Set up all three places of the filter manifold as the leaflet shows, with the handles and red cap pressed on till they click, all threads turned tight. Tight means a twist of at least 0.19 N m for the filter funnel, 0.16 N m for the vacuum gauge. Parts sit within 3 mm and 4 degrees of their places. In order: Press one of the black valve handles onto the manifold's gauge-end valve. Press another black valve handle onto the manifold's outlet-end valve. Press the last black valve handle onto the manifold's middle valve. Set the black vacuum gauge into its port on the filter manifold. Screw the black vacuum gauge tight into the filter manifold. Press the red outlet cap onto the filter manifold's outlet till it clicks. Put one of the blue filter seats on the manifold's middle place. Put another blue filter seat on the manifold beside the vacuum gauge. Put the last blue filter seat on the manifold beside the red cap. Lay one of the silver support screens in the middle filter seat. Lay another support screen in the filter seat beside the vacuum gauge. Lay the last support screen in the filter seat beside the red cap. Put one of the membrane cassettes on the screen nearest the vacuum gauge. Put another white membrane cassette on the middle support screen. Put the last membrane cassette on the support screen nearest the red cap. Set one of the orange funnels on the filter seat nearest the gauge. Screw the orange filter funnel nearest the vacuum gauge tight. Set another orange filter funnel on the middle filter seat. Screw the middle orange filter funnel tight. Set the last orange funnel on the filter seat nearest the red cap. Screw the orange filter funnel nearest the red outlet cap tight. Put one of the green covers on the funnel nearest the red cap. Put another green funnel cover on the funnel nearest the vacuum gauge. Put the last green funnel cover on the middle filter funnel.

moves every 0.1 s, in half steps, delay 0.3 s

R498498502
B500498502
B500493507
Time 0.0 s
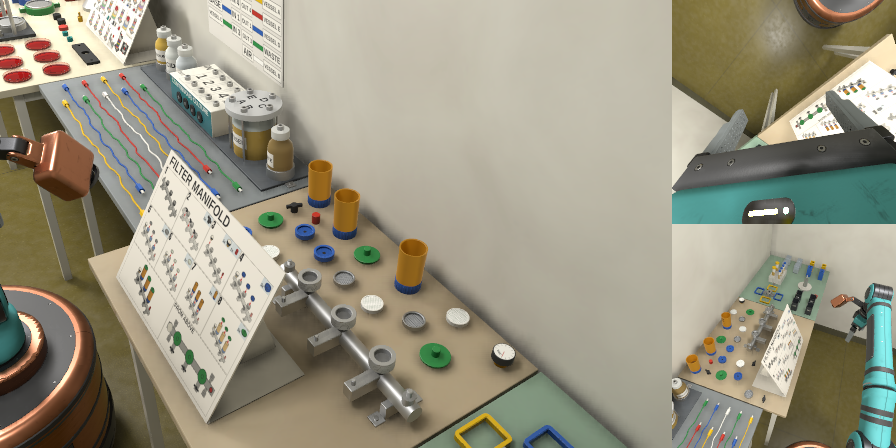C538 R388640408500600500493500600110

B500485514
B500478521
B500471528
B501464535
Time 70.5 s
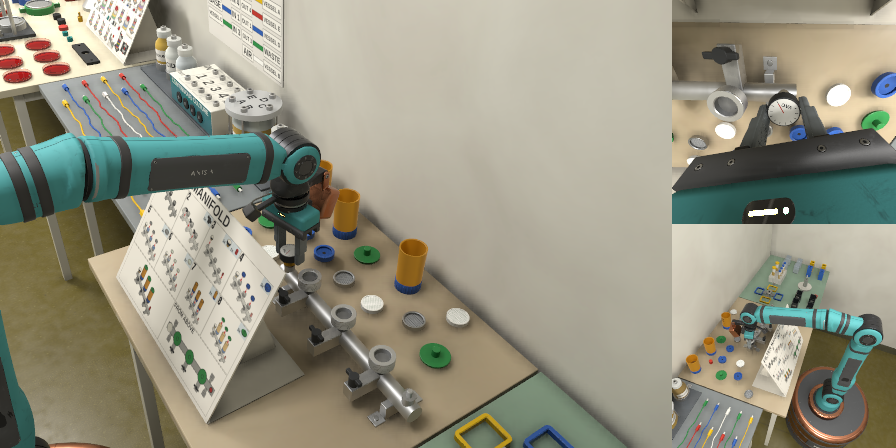C538 R488705488500600500433500574041

R492498498500638502500
R492498500500638502500
R494498499500636500500
R494498500500636500500
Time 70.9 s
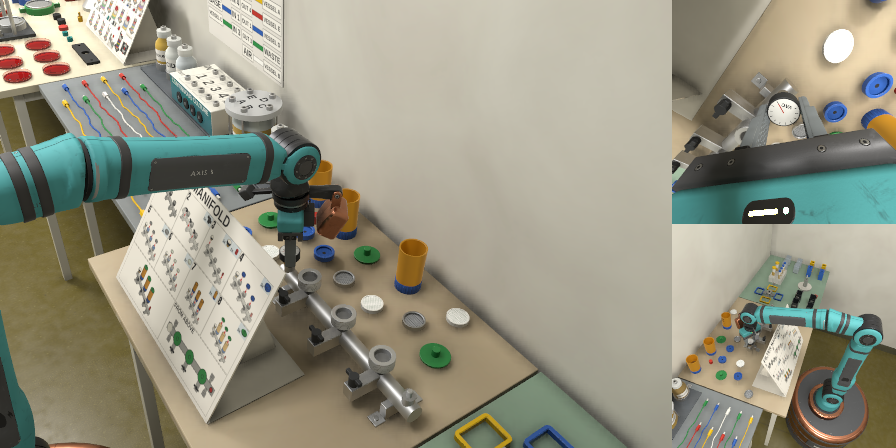C538 R488705488500600500507500600041

R494498499500636500500
R494498500501638501500
R496498499501638503500
R494498500501638503500
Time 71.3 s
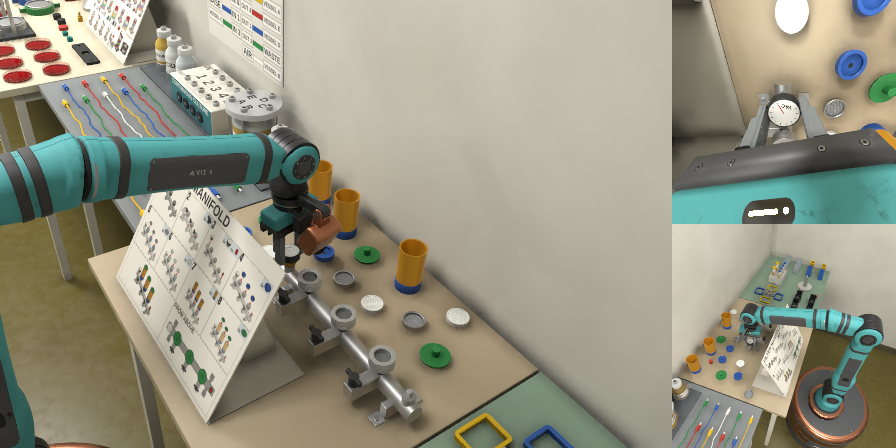C538 R488706488501600500577499564041

R494498499502636502500
R494498500500636502500
R494496499500606502500
R496496500501562502511
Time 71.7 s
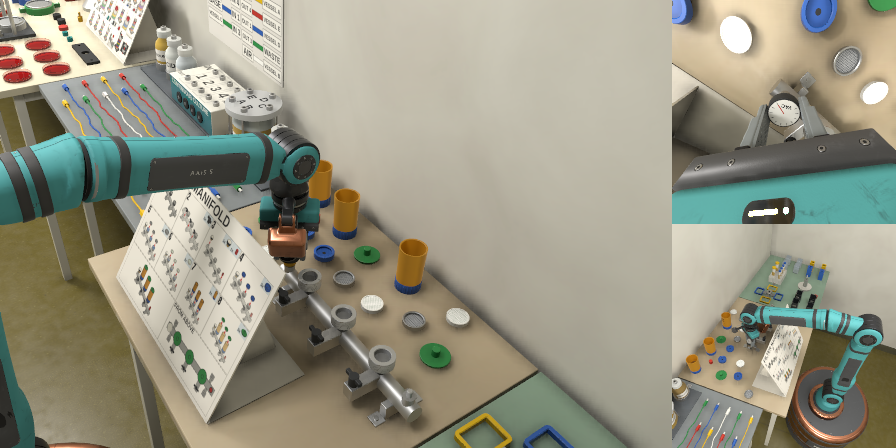C538 R488706488501600500598499478041

R494496499
hold
R499498498500468500500
R499498498500424500500
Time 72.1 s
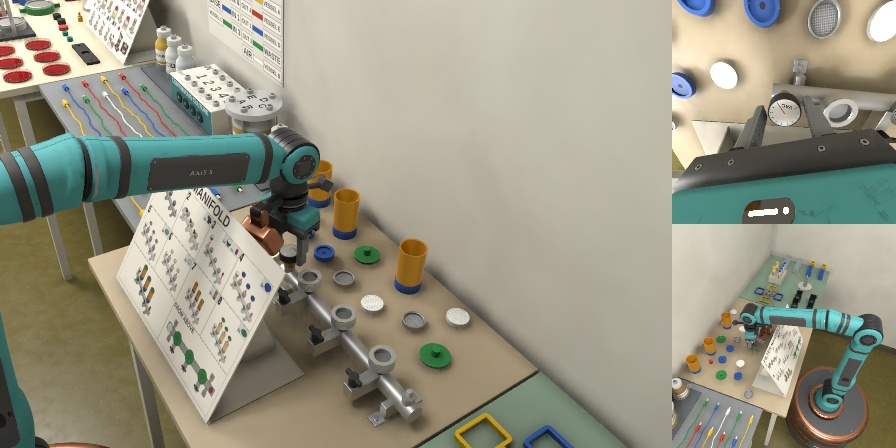C538 R487705488500600500577500437052

R497498500500386500500
R497498499500370500500
R497498499500364500500
R498496498500364500500
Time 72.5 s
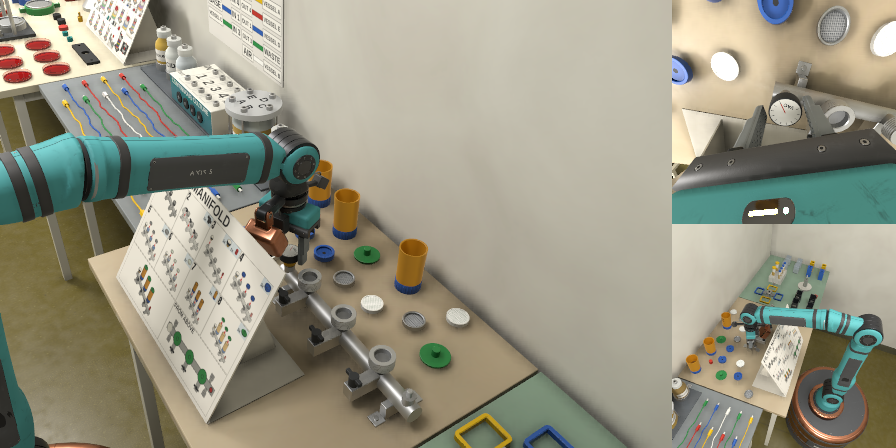C538 R487706488500600500594500466052

R498496498500362500500
R499496498500362500500
R498498499500362500500
R498498499501364498500
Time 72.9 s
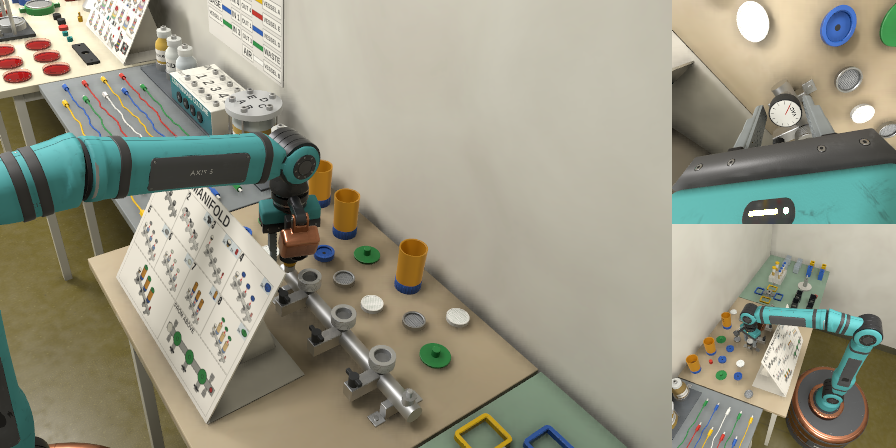C538 R487705488500600500590500544052

R497498500502364499500
R496496497502364499500
R497496499500362500500
R498496498500362500500
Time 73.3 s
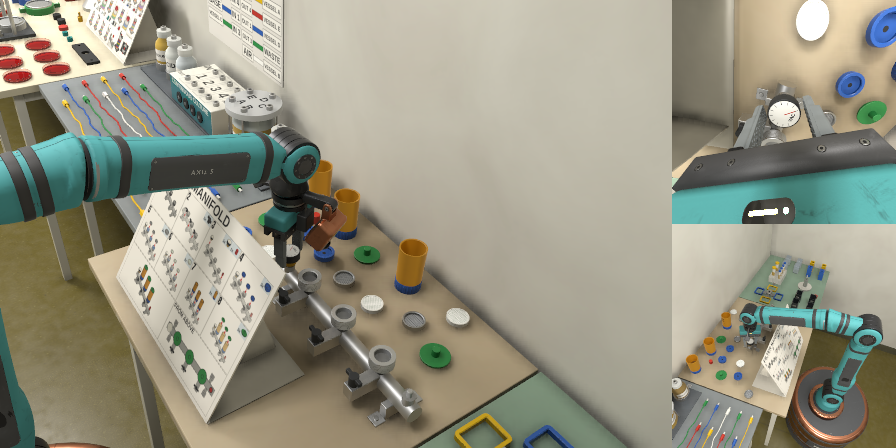C538 R487706488500600500540500592052

R498498498500362500500
R499498497500364500500
R498498499502364501500
R498498499502364501500
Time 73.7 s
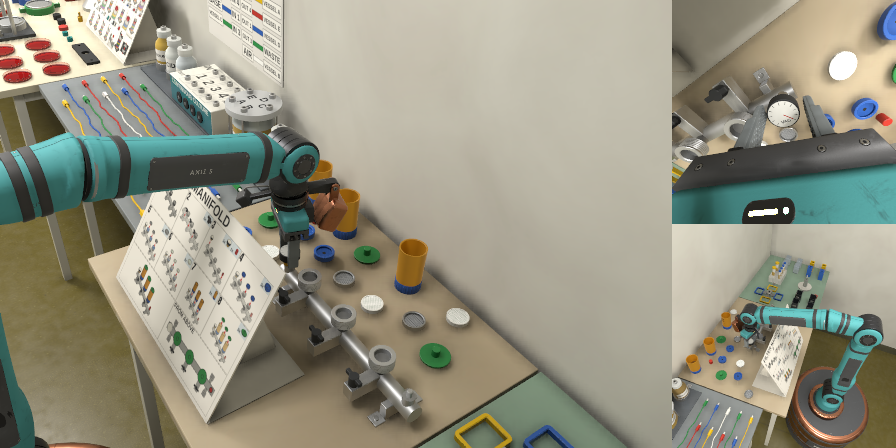C538 R487705488500600500461500592052

R499498498500362500500
R497496499500362500500
R498496499500362500500
R498496498500364500500
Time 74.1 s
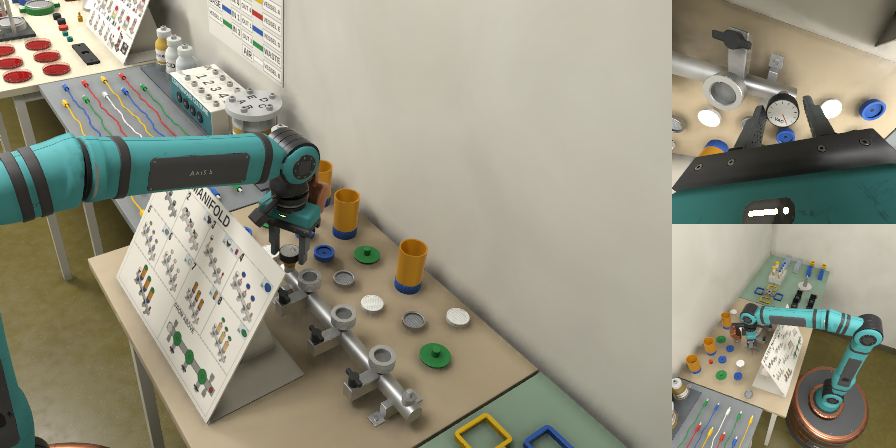C538 R487706488500600500403500526052

R498498498500364500500
R498498499500364500500
R498498499500362500500
R499498499500362500500
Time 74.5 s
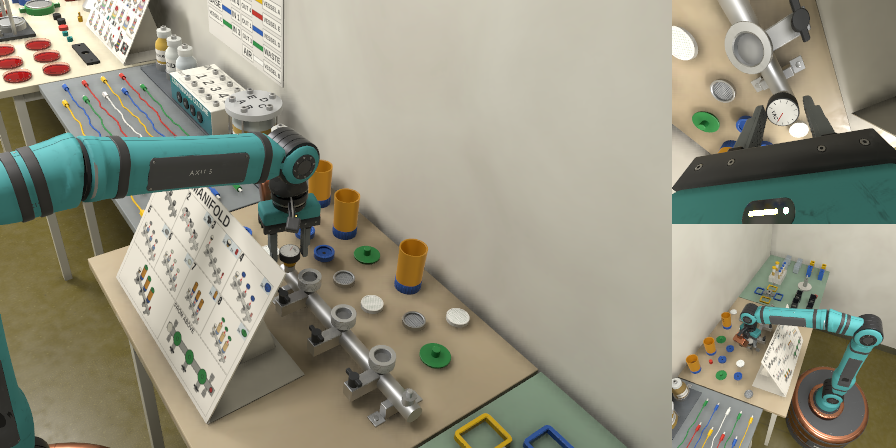C538 R487705488500600500410500457052

R499496498500362500500
R497496499500364500500
R498496498500374500500
R498498498500412500500
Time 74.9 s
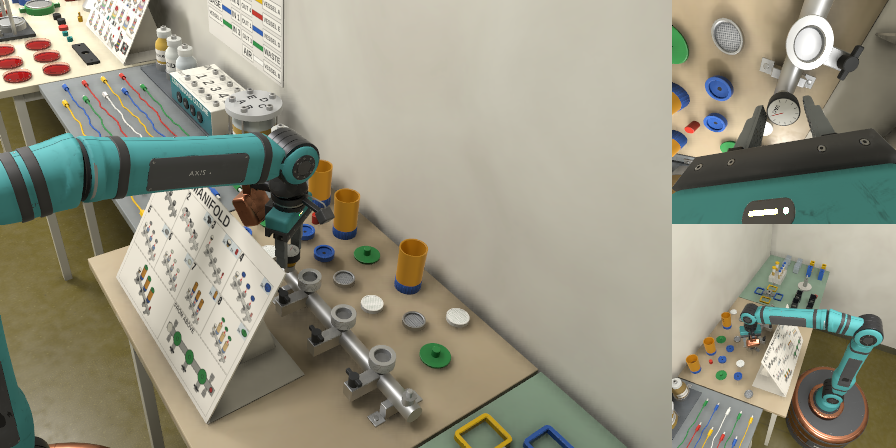C538 R487706488500600500479500402052

hold
hold
hold
hold
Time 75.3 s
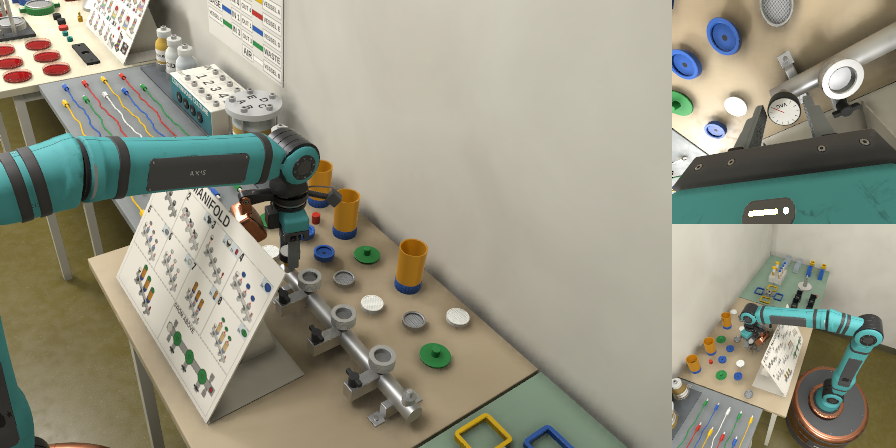C538 R487705488500600501535500406052

R496496499500500500486
hold
hold
hold
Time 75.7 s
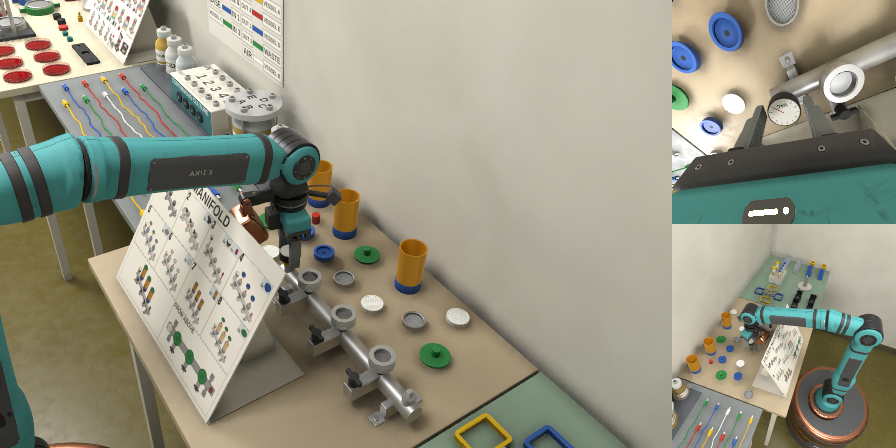C538 R487706487500600500536500407041

R497498501500500500496
R497498501500528500500
R497498501500572500500
R497498501500610500500
R498498500500630500500
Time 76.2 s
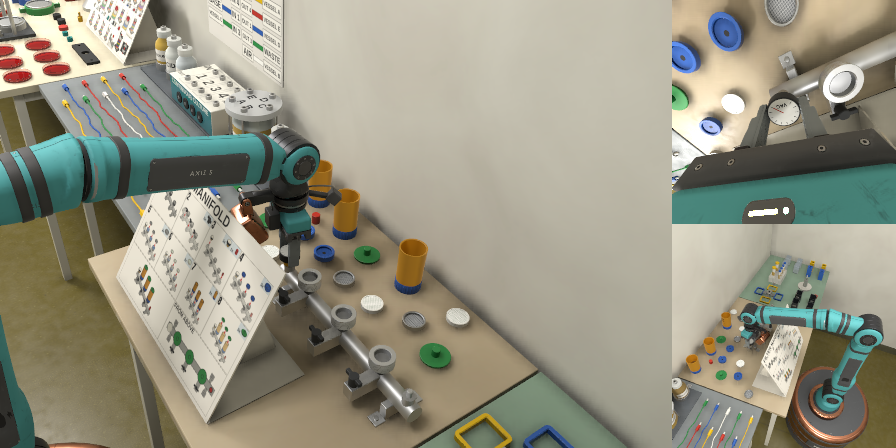C538 R487706487500600500536500407041

R498498500500636500500
R498498498500638500500
R497498499500638500500
R496498498500636500500
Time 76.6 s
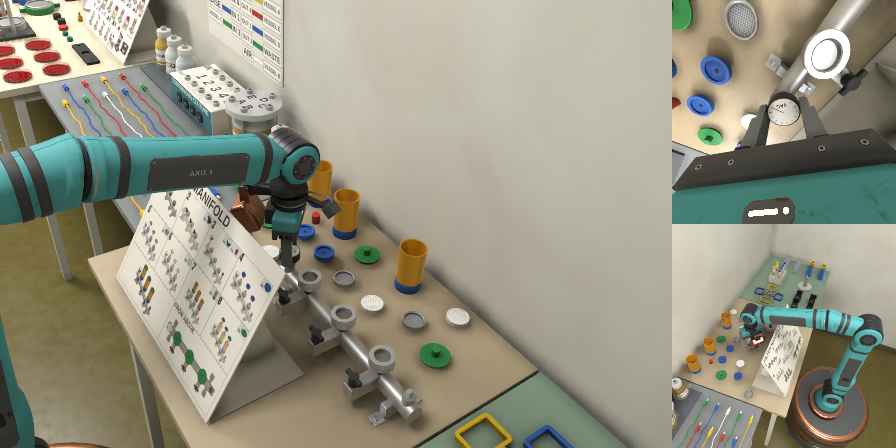C538 R487706488500600500466500406041

R496498498500636500500
R497498498500636500500
R495498498500638500500
R495498497500638500500
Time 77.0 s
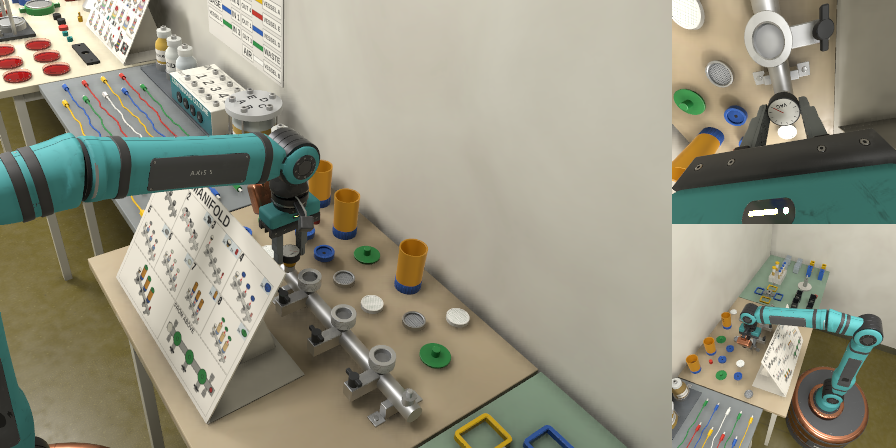C538 R487706488500600500413500450041

R494498498500638500500
R493498497500638500500
R495498498500638500500
R493498497500638500500
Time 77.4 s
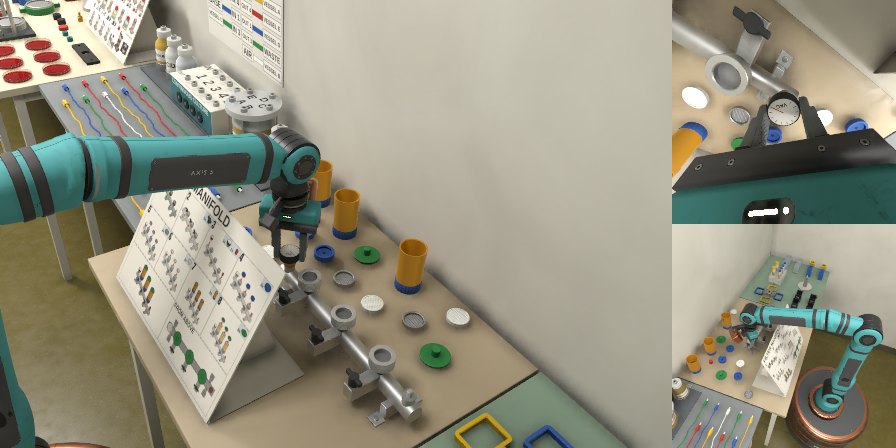C538 R488706488500600500408500538041

R493498499499636501500
R492498497499636502500
R492498499499636502500
R492498499500638502500
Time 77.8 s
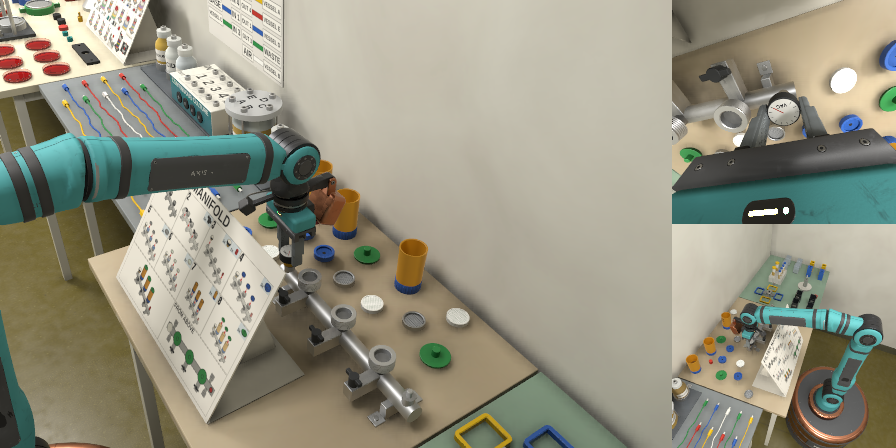C538 R488706488501600500455500589041

R492498500500638502500
R494498499500638502500
R496498500501636502500
R494498499501636502500
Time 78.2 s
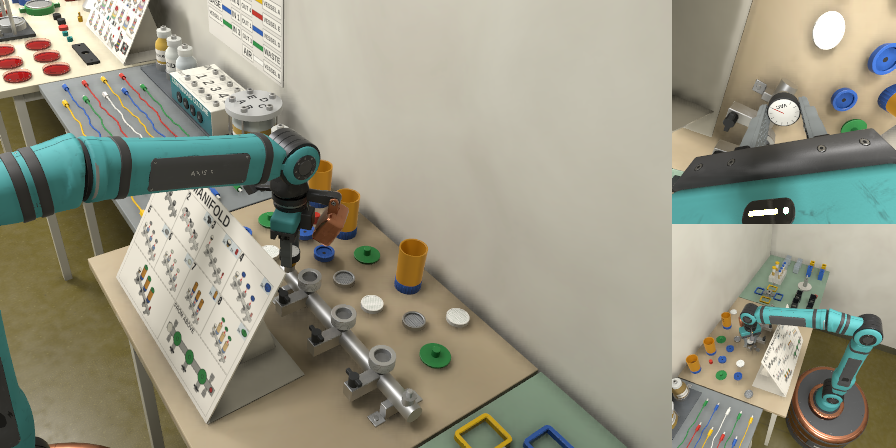C538 R488706487501600500533500594041

R494498500500638500500
R494498499500638500500
R494498500500638500500
R494498499502636500500
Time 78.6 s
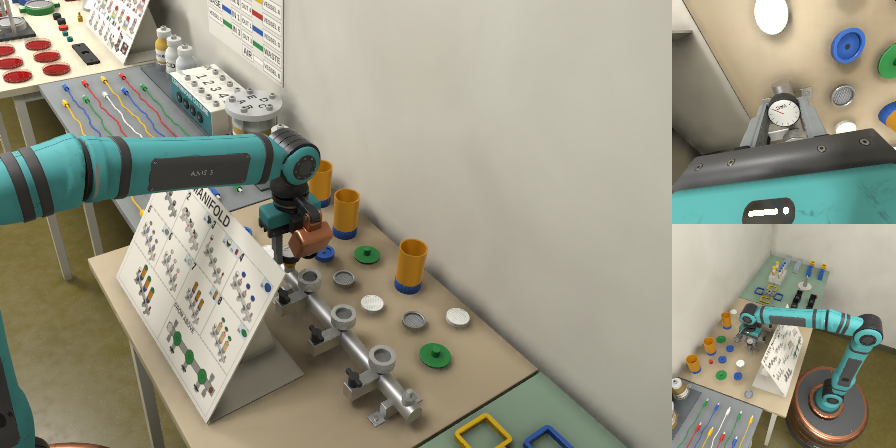C538 R488706488500600500591500542041

R494498498502630500500
R494496500500592500500
R495496498501550502511
R494496499
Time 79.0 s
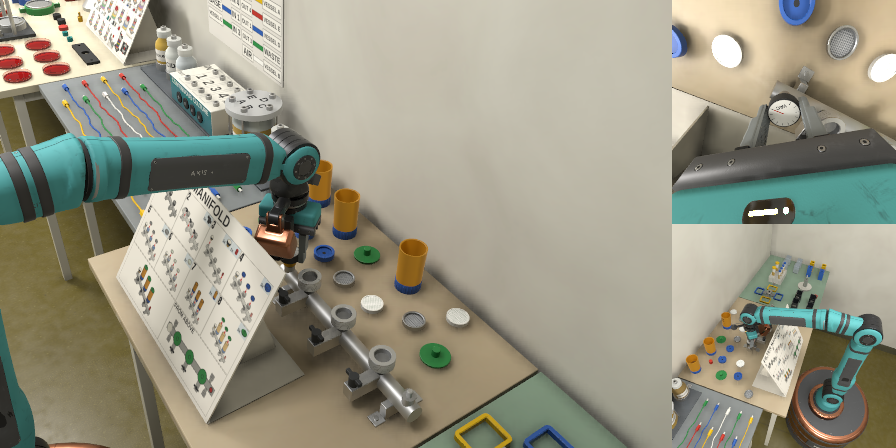C538 R488706488501600500593499463041

hold
hold
R499498498500492500500
R499498498500454500500
